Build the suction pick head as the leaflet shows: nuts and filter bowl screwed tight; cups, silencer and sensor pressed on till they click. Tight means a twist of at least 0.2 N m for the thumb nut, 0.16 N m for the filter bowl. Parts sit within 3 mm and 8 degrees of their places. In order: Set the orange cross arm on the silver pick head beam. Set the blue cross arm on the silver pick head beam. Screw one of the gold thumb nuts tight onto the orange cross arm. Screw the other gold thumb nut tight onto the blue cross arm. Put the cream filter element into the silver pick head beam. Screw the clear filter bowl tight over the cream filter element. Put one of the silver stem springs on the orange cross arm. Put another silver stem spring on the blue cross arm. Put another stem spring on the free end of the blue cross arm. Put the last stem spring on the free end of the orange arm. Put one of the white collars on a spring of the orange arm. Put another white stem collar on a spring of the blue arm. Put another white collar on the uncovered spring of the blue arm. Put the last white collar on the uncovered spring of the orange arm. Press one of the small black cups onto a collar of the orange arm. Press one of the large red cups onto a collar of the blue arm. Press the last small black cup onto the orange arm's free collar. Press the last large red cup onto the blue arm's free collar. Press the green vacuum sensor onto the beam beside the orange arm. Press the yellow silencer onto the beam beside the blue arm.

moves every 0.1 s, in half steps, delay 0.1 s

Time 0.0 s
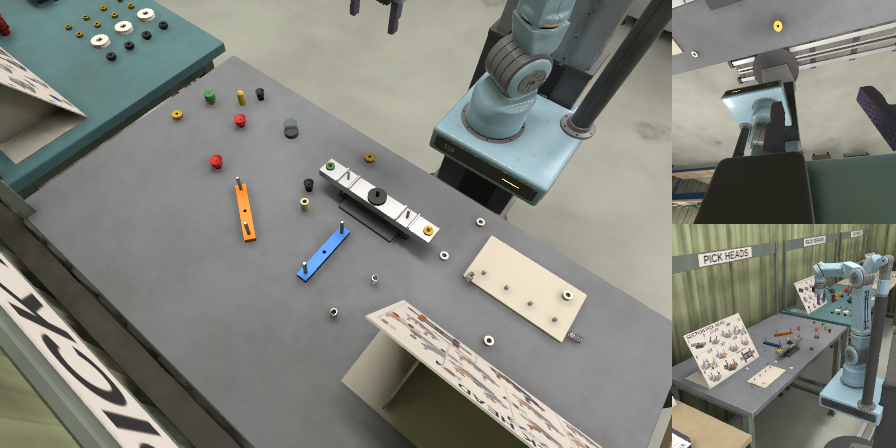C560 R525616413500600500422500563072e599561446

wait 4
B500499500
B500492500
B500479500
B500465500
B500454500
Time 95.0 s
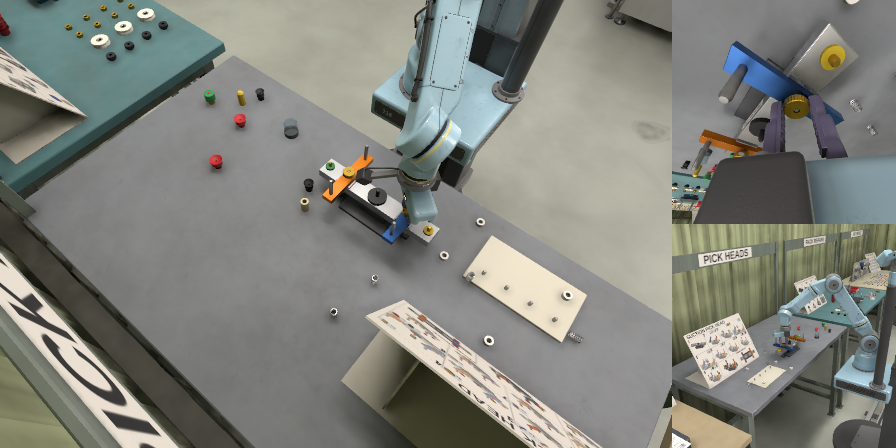C560 R537676360500600500518500402025e550579426

hold
hold
R500500498500504500500
R502500498500520500500e514498496
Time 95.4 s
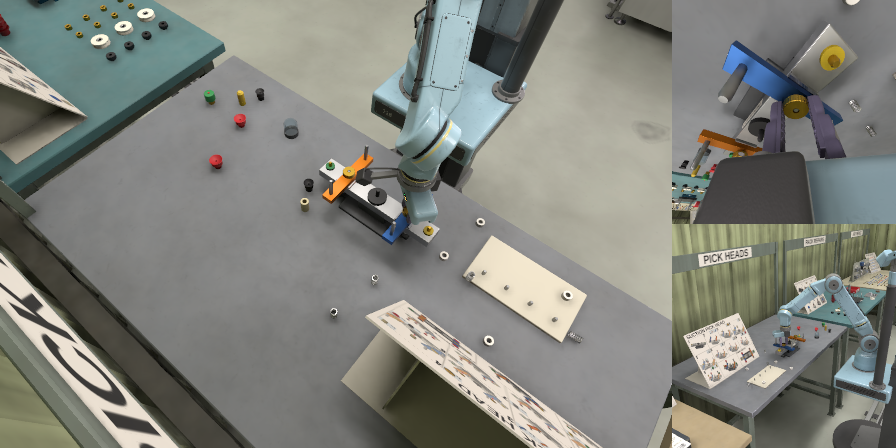C560 R537676360500600500517500401024e550579425

R504500497500542500500
R506500497500570500500
R508500497500592500500
R509500493500604502500
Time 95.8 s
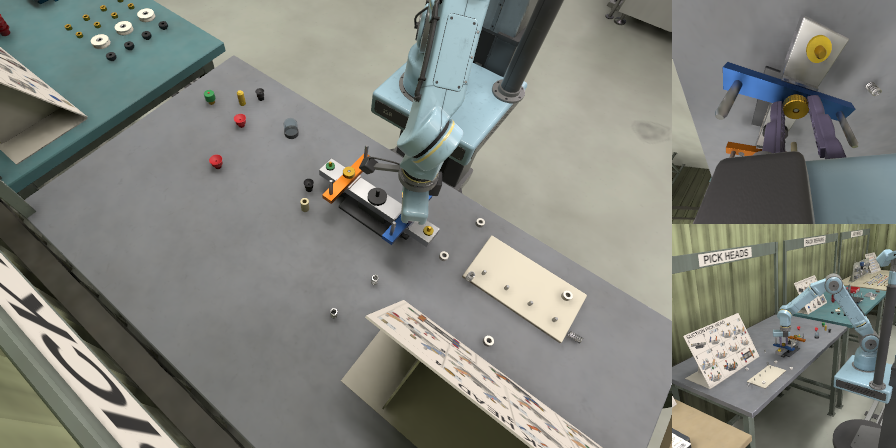C560 R539676360500600500471500404024e555579424

R509500491500610502500
R507500489498612502500
R504500487498612502500e542508484
R502500486498612502500e544512482
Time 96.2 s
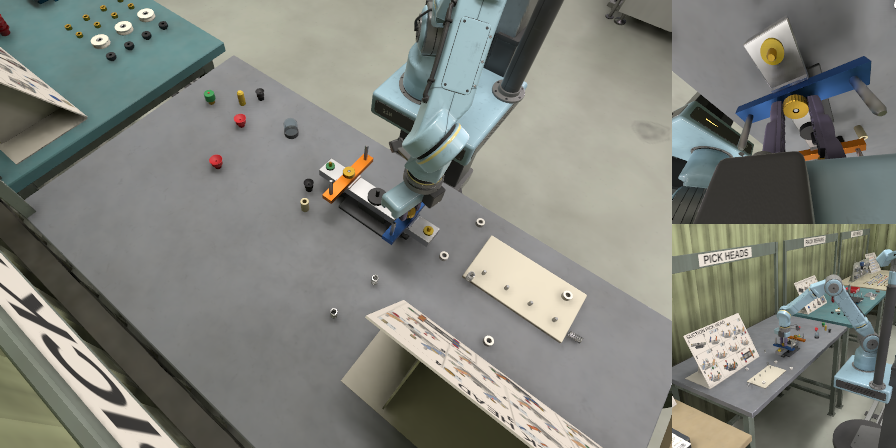C560 R540676358501600500410501456024e562580422

R500500486498614502500
R496500486501612504500
R494500487501610504500
R492500487499614504500
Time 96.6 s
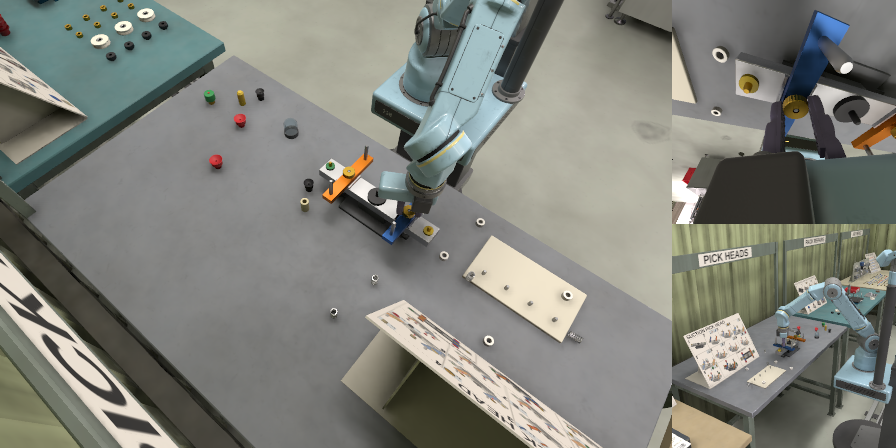C560 R541676356501600500407501536024e570583418

R490500487498614502500
R489500489500614502500e541524476
R487500492500614502500e545526476
R485498496501610504500
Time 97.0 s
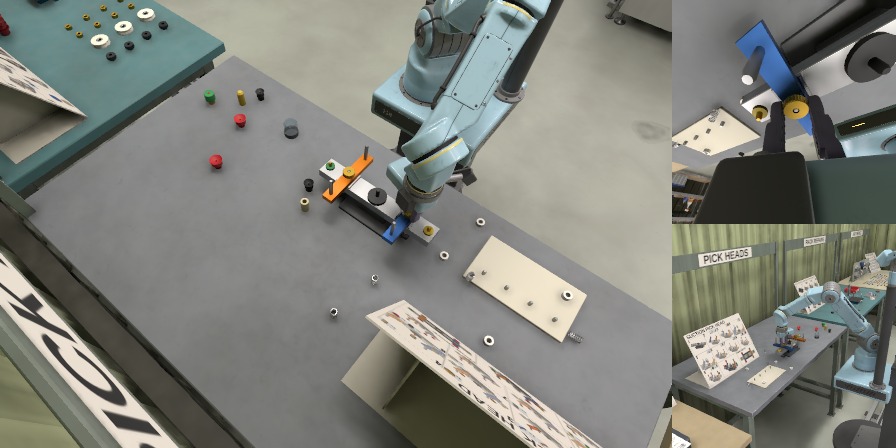C560 R539676354501600500465500594024e578587414

R486498498501612504500
R486498500498612502500
R486498502498612502500
R487498506498614502500e544536478
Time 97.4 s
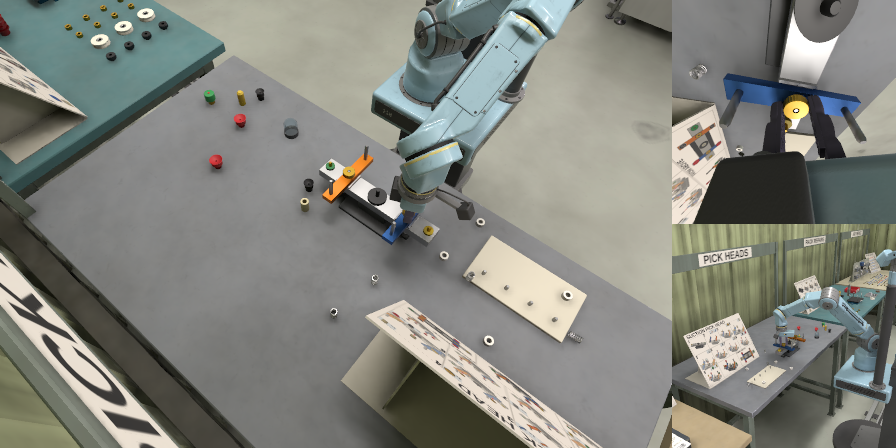C560 R537676354501600500545499589024e586593410

R489498508498614502500
R491498509498614502500
R493498511498614502500
R495498511499612504500
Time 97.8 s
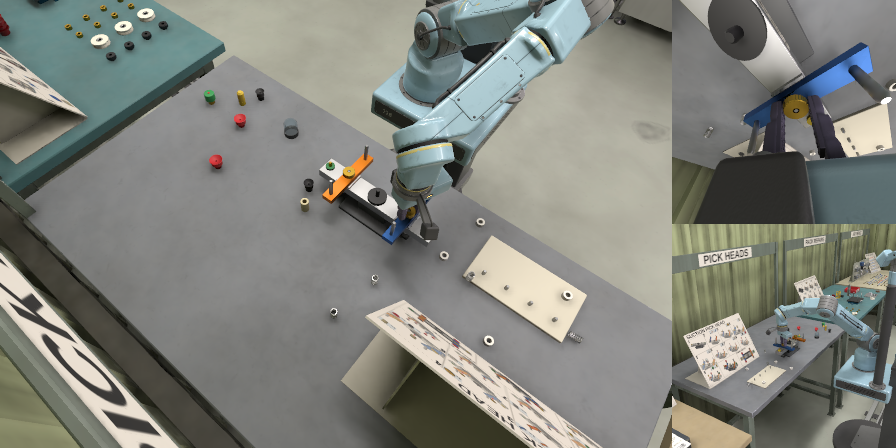C560 R535676356501600500596499526024e594601405

R497498510499612504500
R501498510498610502500e544556478
R503498510498610502500e544560478
R505498507498608502500e538560481
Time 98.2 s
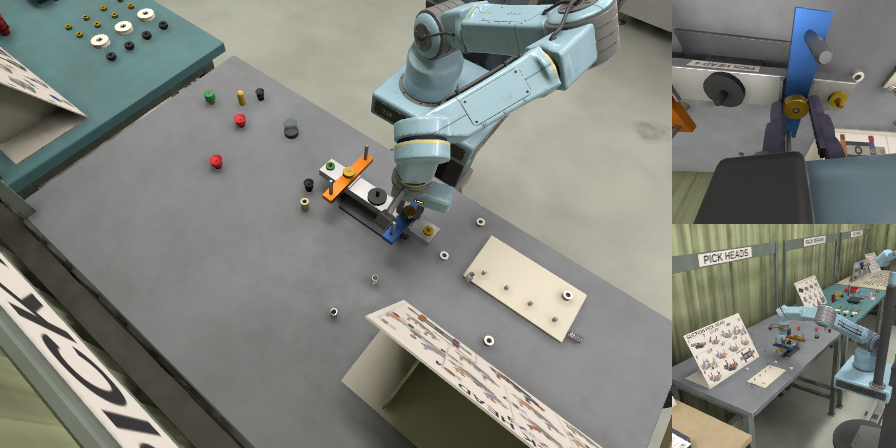C560 R535676358501600500584499446024e603612401

R507496507501602504500e532558482
R507498505500584502500e526552484
R506498501498560500500
R504498499500534500500
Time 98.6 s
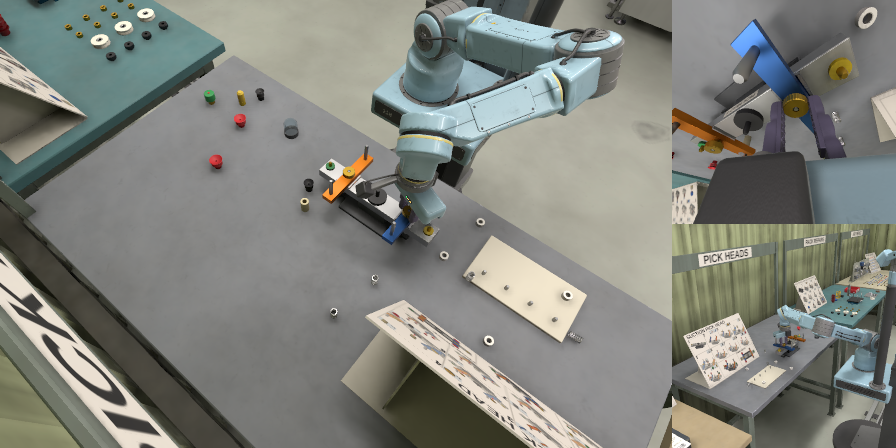C560 R536676359500600500538500408024e608623397

hold
hold
R502500500500512500500
R504500499500520500500
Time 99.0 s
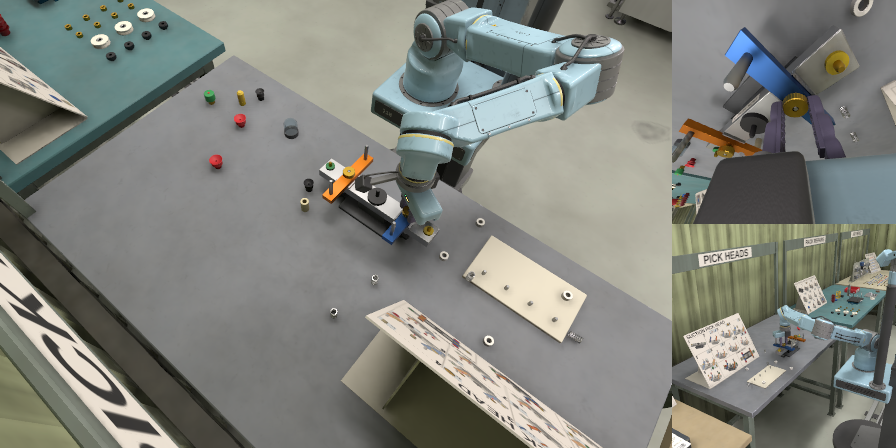C560 R536676360500600500531500405024e609624397

hold
R502500500500506500500
hold
hold
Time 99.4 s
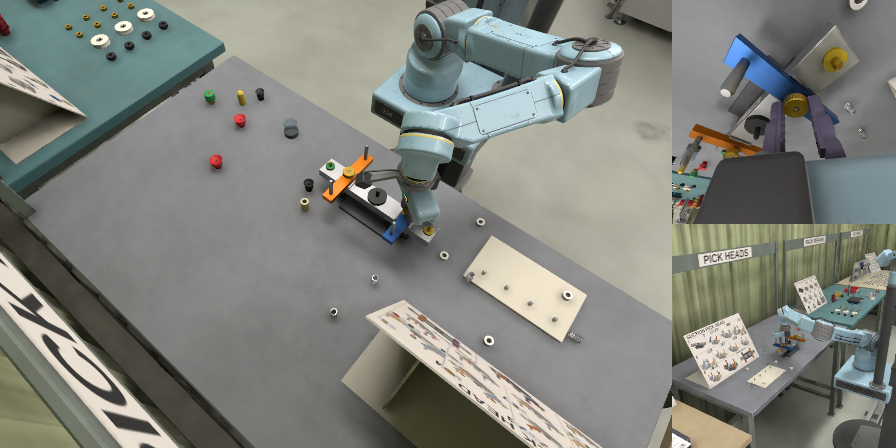C560 R537676360500600500525500403024e609625397

R500500502500502500511
hold
R501500504
hold
hold
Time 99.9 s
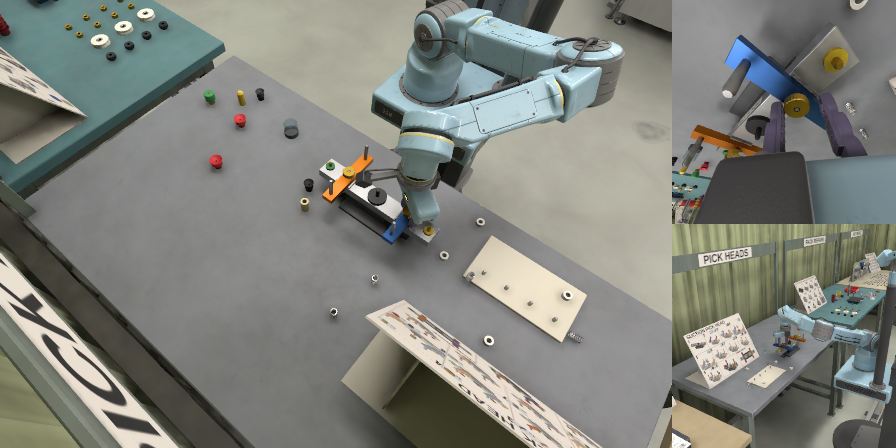C560 R537676360500600500525500403035e609625397

hold
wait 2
R498478500500498500500
R494458501500494500500
R476452505500476500500
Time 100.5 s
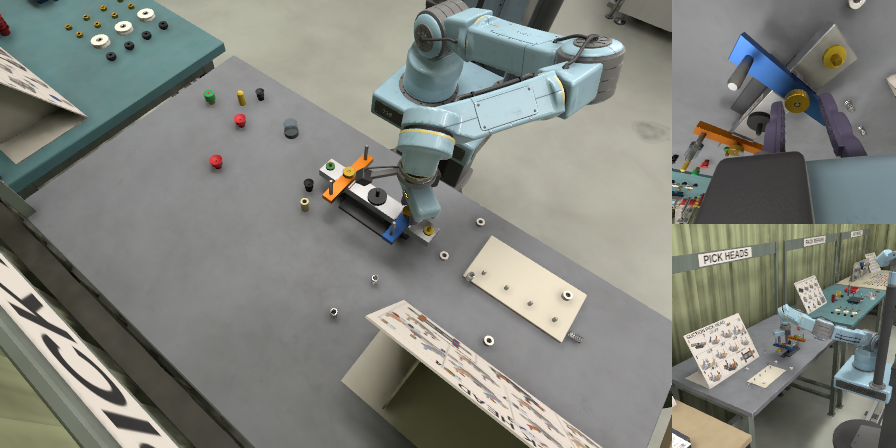C560 R536672360500600500527500404035e608621398

R459456507500454500500
R441468510500438500500
R433480511502428500495
R429484511502422500500
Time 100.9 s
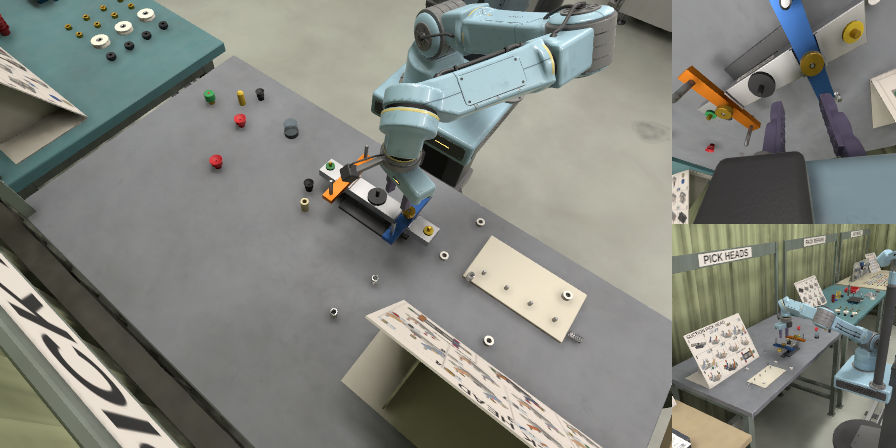C560 R524664362500600500565500424033e596608400

R433484511500424498500
R433484511500424498500
R433486509500424500500
R435486509500424500500
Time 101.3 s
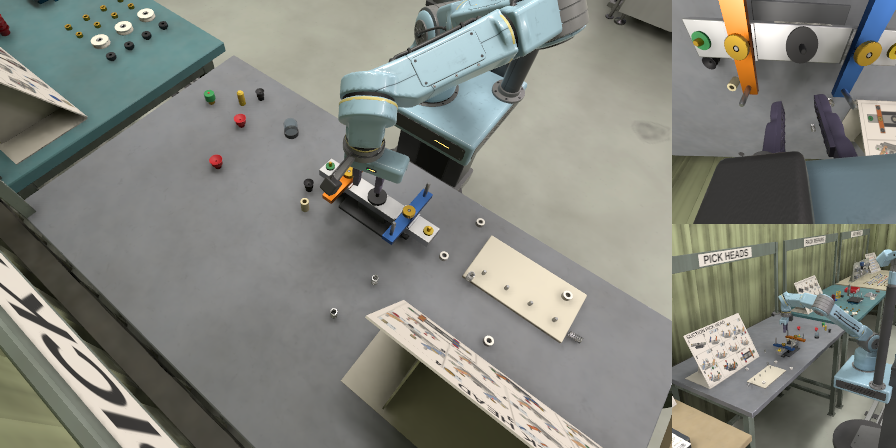C560 R509661364500600500596500473030e579598404

R435486509502422500500
R437486510502424500500
R439488510500424500500
R443498510500426498500
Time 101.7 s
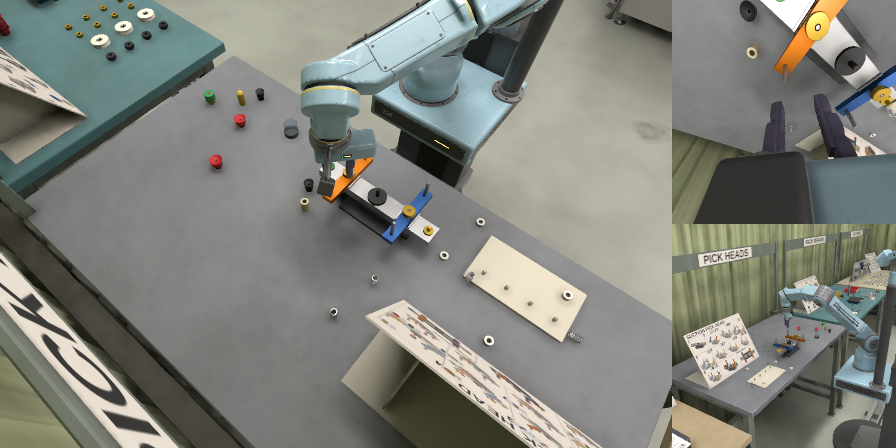C560 R495658367500600500595500531030e563592408

R448518507500434498500
R460552505500448500500
R473580506500464500500e473528477
R480594505500472500500
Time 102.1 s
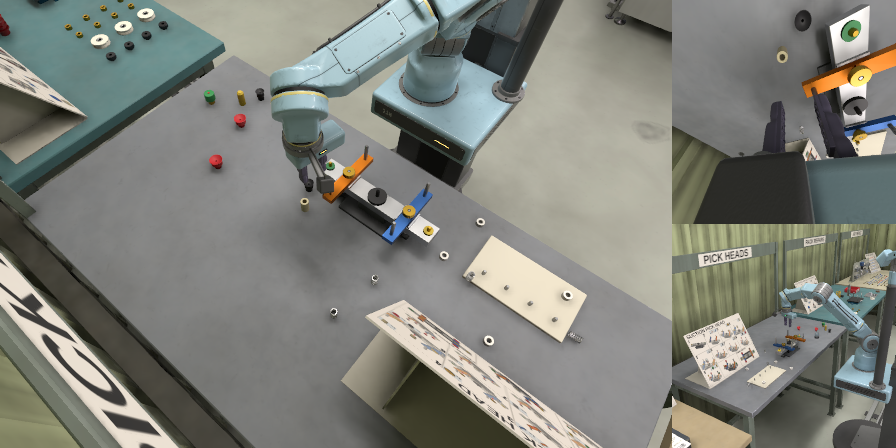C560 R486668368500600500575500566030e553594407

R480592505500476500500
R484572504500480500500
R490548501500486500500
R496524501
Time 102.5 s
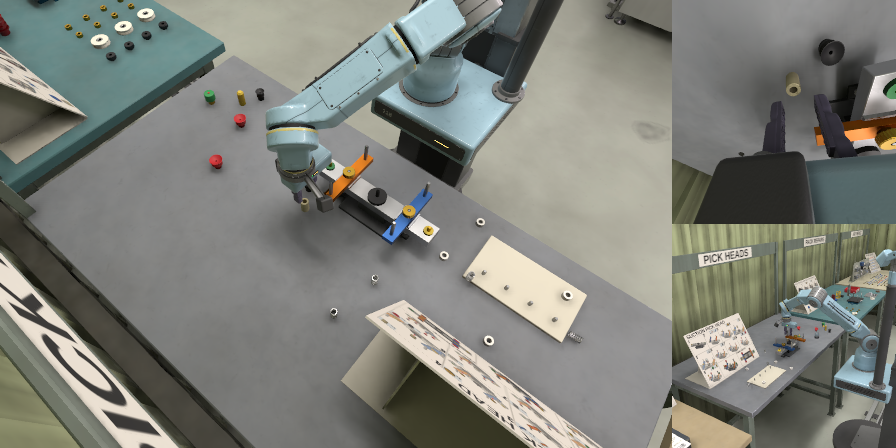C560 R483684368500600500564500577030e548600403

hold
hold
hold
R502506500
R504514499
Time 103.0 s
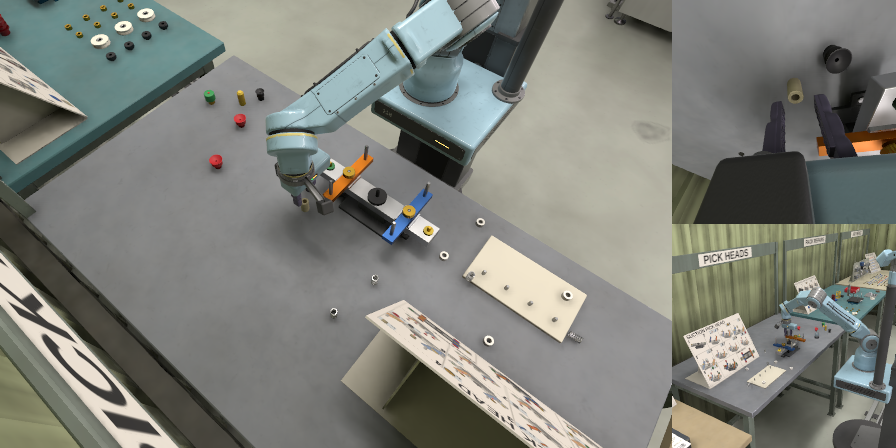C560 R483685368500600500564500577030e548600403

R504524499
R502528502
R501524504
R503514504
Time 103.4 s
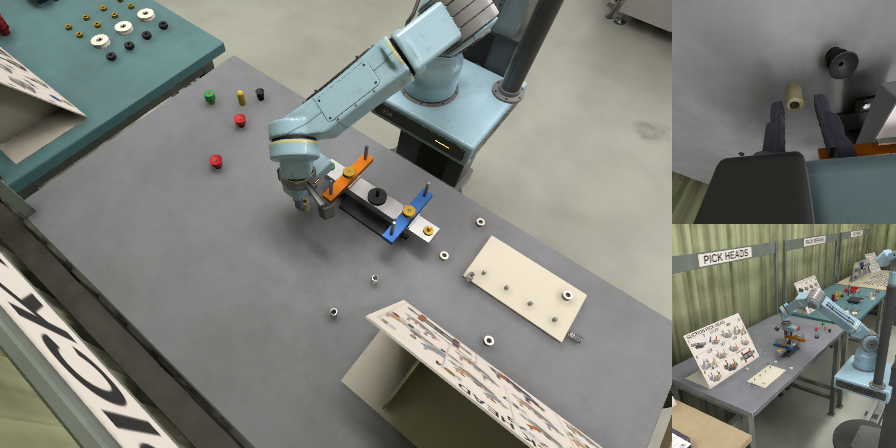C560 R484690368500600500564500577030e548602401

R502508502
hold
R500500500
R500498500500500500469
